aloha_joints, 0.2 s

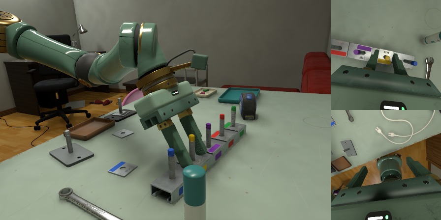R joints 131 19 -90 99 -104 115 -137, 474 -35 209, 0 0 -100, 0 -100 0, 110. L joints 81 22 -41 62 67 -96 -128, 771 258 36, 49 1 -87, 2 -100 0, 39. Torso joints 167. Camera 977 -63 241, -60 74 -31, 79 62 -6
[1.407, 0.390, -0.722, 1.087, 1.164, -1.679, -2.237, 0.35, 2.292, 0.328, -1.570, 1.736, -1.822, 2.008, -2.385, 1.00, 0.167]

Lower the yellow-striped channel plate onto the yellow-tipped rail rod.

[1.405, 0.393, -0.721, 1.090, 1.165, -1.680, -2.236, 0.26, 2.291, 0.327, -1.570, 1.735, -1.822, 2.008, -2.385, 1.00, 0.167]
